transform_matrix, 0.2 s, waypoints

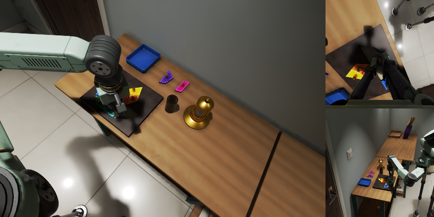R 549 -71 71, 0 0 -100, -64 77 0, 10. Base. Camera 304 -237 603, 48 2 -88, 23 -97 10
matrix: -0.766 -0.642 0.000 0.549 -0.642 0.766 0.004 -0.071 -0.003 0.003 -1.000 0.071; gripper: 0.010
base: 0.000 0.000 0.000

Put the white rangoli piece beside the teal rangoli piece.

matrix: -0.765 -0.644 0.003 0.549 -0.644 0.765 0.003 -0.071 -0.004 0.000 -1.000 0.055; gripper: 0.006
